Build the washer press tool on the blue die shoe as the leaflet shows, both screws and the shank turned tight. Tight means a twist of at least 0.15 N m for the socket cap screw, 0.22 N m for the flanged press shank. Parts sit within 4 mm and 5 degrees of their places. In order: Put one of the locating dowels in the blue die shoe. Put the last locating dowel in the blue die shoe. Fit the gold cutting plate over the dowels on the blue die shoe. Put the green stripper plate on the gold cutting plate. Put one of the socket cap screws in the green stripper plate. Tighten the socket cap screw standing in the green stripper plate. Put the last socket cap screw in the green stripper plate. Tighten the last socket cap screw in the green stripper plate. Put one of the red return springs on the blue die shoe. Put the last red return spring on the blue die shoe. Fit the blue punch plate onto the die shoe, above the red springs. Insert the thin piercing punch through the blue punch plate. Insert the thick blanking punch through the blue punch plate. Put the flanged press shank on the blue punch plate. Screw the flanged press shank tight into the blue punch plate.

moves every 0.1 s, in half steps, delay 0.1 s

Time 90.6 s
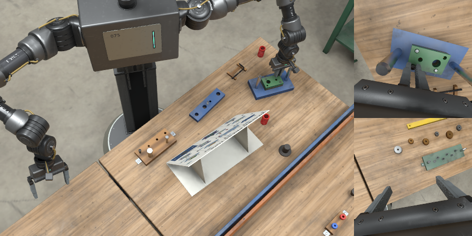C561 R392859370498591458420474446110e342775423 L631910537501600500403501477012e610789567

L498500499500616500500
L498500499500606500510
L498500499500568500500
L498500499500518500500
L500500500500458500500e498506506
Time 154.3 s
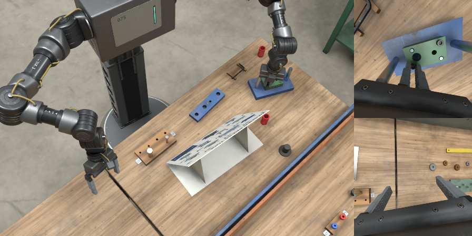C561 R442859378513591460443474422110e377775410 L617910523500600500595500470012e607811575

L501500502500616500500
L503500501502618499500
L502500499502616499500
L502500499500614500500
L502498499500616500500e502486492
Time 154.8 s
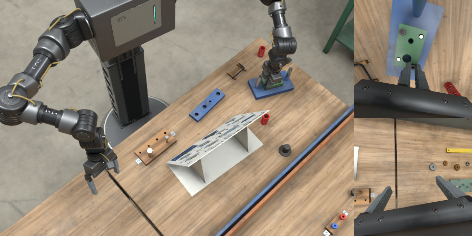C561 R442859378513591460443474422110e377775410 L617910523500600500522500402012e607808573

L502498499500614500500
L502498499500614500500
L502498499500614500500
L502498499499616498500e503484494
L502498499499616498500
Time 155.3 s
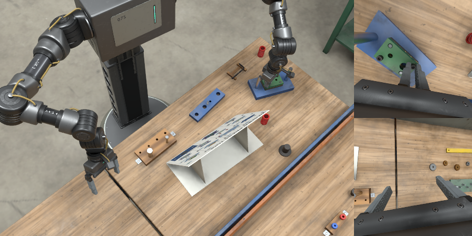C561 R442859378513591460443474422110e377775410 L617910523500600500427500432012e608805571

L502498499500616500500
L502498499500614500500
L502498499500614500500
L502498499500616500500e501482490
L500498500500616500500
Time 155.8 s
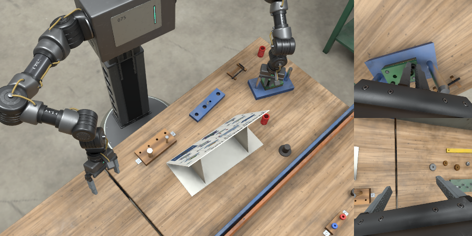C561 R442859378513591460443474422110e377775410 L618910523500600500404500529012e608802570

L500498500500608500510
L500498500500568500509
hold
hold
hold
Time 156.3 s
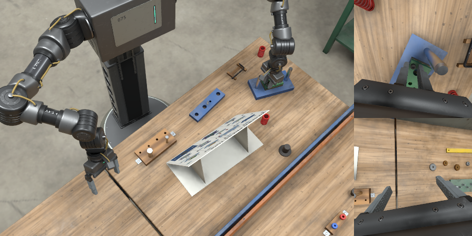C561 R442859377513591460443474422110e377775410 L618910523500600500448500585021e608799568

L500500500
hold
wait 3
L500500500500456500500
L500500500500410500500
L500500500500392500500
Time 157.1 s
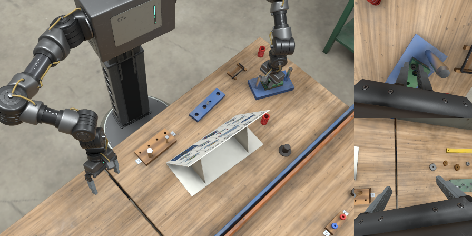C561 R442859378513591460443474422110e377775410 L618910523500600500431500572021e608800568

L498500501500392500500e499508510
L498500501500388500500
L500500500500388500500
L500500500500390500500
L500500500500390500500
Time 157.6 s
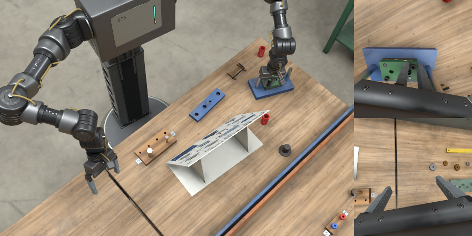C561 R442859378513591460443474422110e377775410 L618910523500600500402500480021e608803570

L500500500500390500500e499504505
L501500502500388500500
L500500500500390500500
L500500500502390499500
L500498500500388500500
